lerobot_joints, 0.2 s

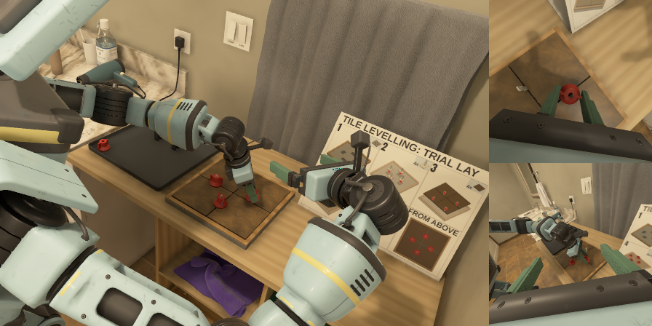R joints 69 52 -14 86 -60 84 -50, 541 -314 324, 23 92 -31, 97 -26 -4, 110. L joints 94 -9 -76 49 -125 67 25, 629 -120 63, 36 -23 -90, -55 -84 0, 38. Torso joints 443. Base. Camera 22 -675 752, 57 57 -59, 76 -63 13
{"right_j1.pos": 69.1, "right_j2.pos": 52.2, "right_j3.pos": -13.9, "right_j4.pos": 86.0, "right_j5.pos": -59.6, "right_j6.pos": 83.6, "right_j7.pos": -49.7, "right_grip.pos": 100, "left_j1.pos": 94.0, "left_j2.pos": -9.5, "left_j3.pos": -76.2, "left_j4.pos": 49.3, "left_j5.pos": -125.3, "left_j6.pos": 67.4, "left_j7.pos": 25.3, "left_grip.pos": 34, "t1.pos": 443.1, "forward.pos": 0.0, "left.pos": 0.0, "turn_left.pos": 0.0}

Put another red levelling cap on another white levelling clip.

{"right_j1.pos": 69.0, "right_j2.pos": 52.2, "right_j3.pos": -13.9, "right_j4.pos": 86.1, "right_j5.pos": -59.5, "right_j6.pos": 83.6, "right_j7.pos": -49.7, "right_grip.pos": 100, "left_j1.pos": 93.4, "left_j2.pos": -9.6, "left_j3.pos": -76.5, "left_j4.pos": 48.8, "left_j5.pos": -125.6, "left_j6.pos": 66.6, "left_j7.pos": 25.2, "left_grip.pos": 25, "t1.pos": 443.1, "forward.pos": -0.3, "left.pos": 0.1, "turn_left.pos": 0.0}
